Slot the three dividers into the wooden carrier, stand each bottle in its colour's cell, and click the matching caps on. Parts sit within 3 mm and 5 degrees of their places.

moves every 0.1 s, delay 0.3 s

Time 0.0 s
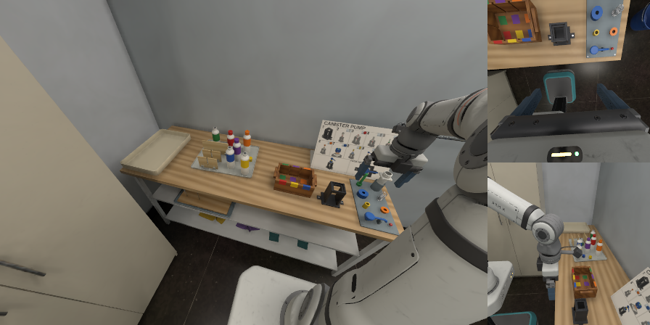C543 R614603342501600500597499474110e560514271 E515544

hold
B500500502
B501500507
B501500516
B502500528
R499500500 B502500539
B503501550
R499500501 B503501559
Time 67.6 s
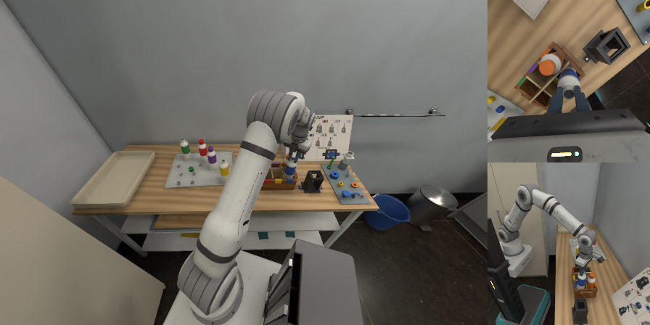C543 R562640405501600500578499437022e518539335 E428543

hold
R500502500
hold
hold
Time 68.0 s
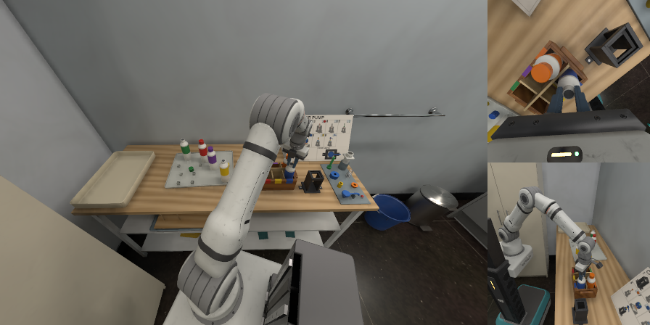C543 R562645405501600500578499437022e519541336 E428543

R500499500
R500497500
R499496499
R498497499
R498501499
R499503500
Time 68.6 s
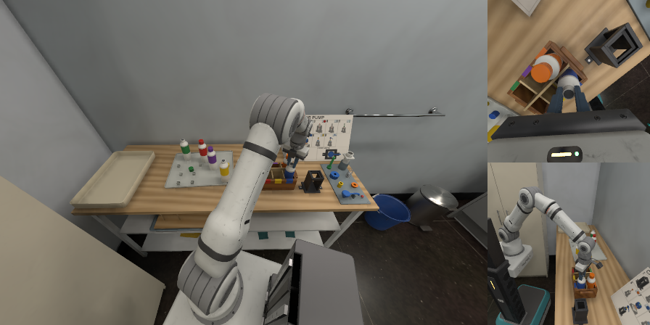C543 R562644405501600500578499437022e518540335 E428543

R500503500
hold
hold
R500500500500500500525
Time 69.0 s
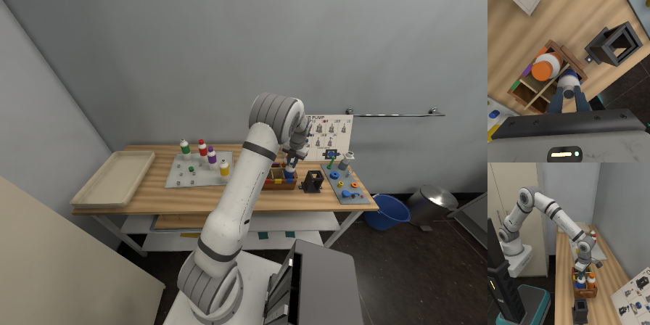C543 R562644405501600500578499437022e518540335 E428543

hold
hold
hold
hold
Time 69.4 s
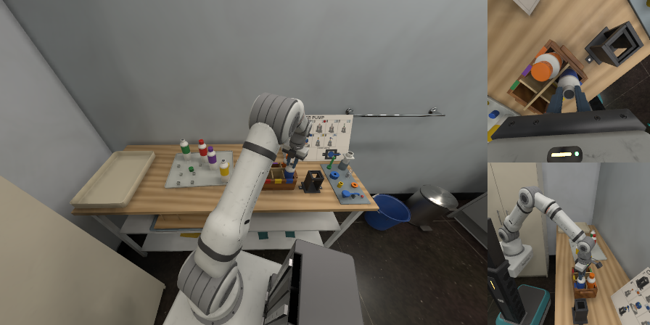C543 R562645405501600500578499437032e518540335 E428543

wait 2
R500499500
R500495500
R500487500
R494482502
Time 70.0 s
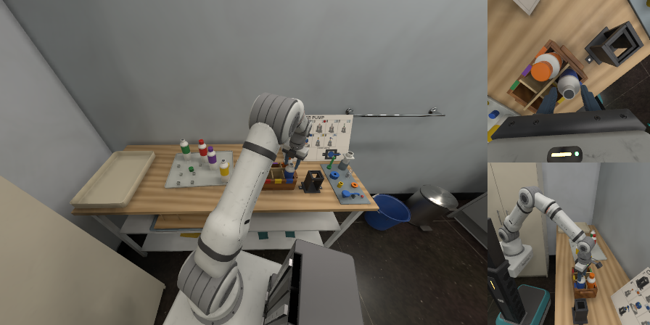C543 R562645405501600500578499437047e518540335 E428543

R484482505
R470485510
R456489513500499500500
R448493516
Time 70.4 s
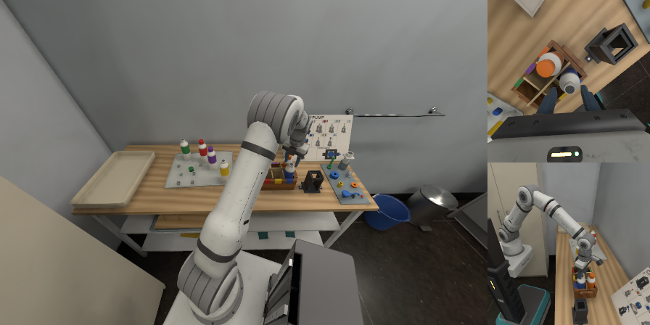C543 R559639406501600500578499437047e516538334 E428543

R445495517500499500500
R445496517500499501500
R444497517500499501500
R444498517500499501500
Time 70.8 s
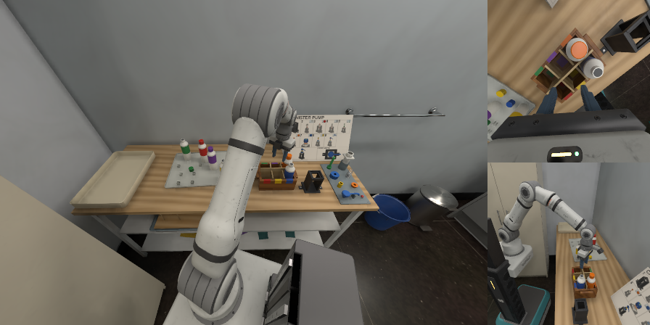C543 R540635412502600500579499438047e506534335 E428543

R444498518500498500500
R445498517
R445499517
R445499517500499501500
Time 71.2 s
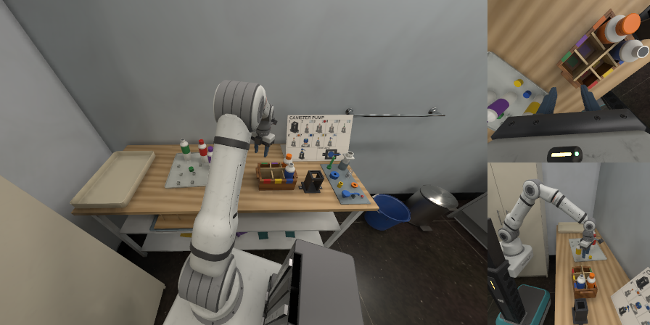C543 R517634418501600500580499440047e496534337 E428543

R445499518
R445499517500498501500
R445499517
R445499517500499500500
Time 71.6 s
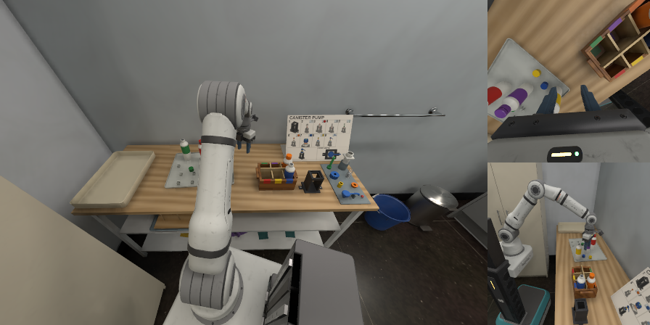C543 R491634426501600500581499441047e487535341 E428543

R445499518500499500500
R445500517
R447500517501499501500
R455500514
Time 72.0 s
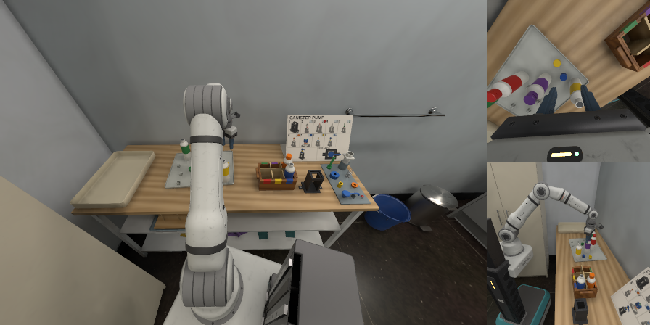C543 R468633433501600500582499442047e477539346 E428543

R467500510500499500500
R481500506
hold
hold
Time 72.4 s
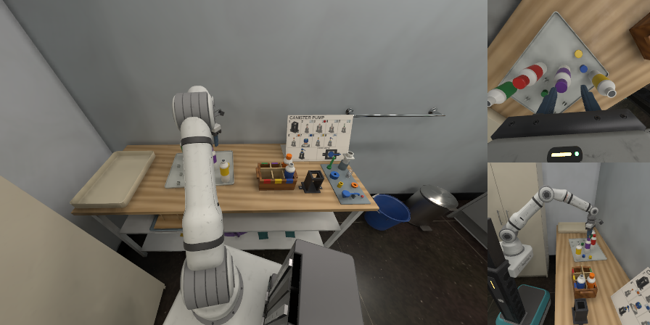C543 R453633437501600500582499443047e469545350 E428543

hold
hold
hold
R500505500
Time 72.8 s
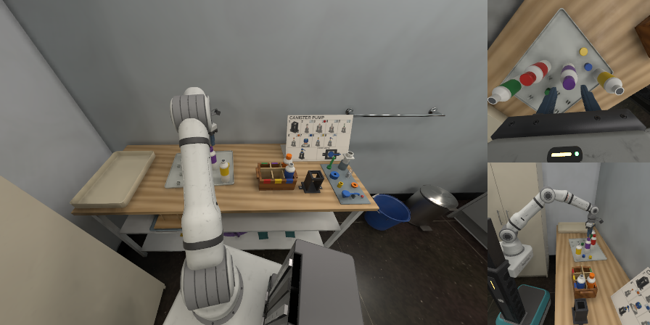C543 R451633438501600500582499443047e467546351 E428543

R501513500
R501524499
R501529500
R500524500
R500515500
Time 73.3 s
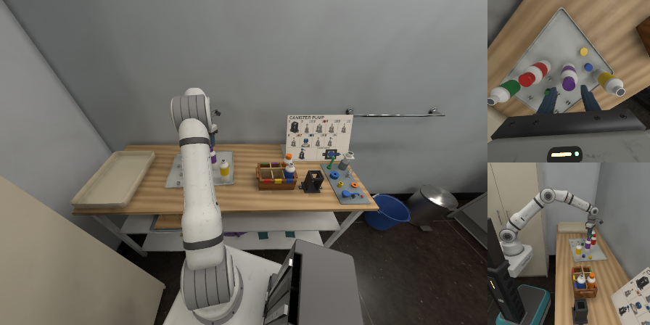C543 R451637438501600500582499443047e467547352 E428543

R500506500
hold
R500500500
hold
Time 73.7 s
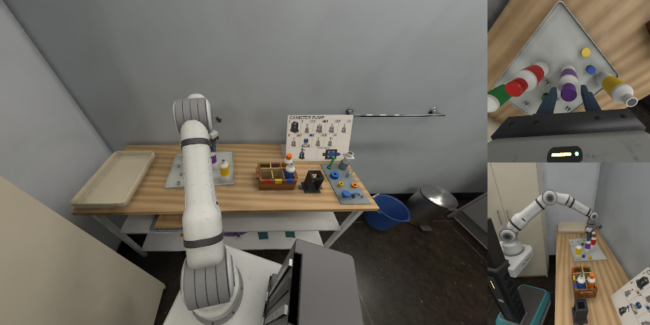C543 R451646438501600500582499443047e467549354 E428543

R500500499500500500460
R500500500500500500460
R500500500500500500460
hold
R500500500500500500462
hold
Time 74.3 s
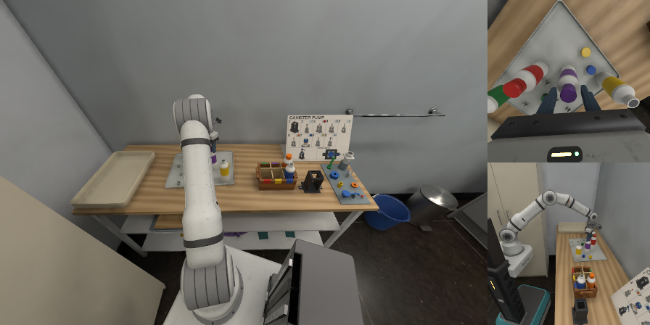C543 R451646438501600500582499443038e467549354 E428543

R500498500
R501493500
R505486499
R519480496
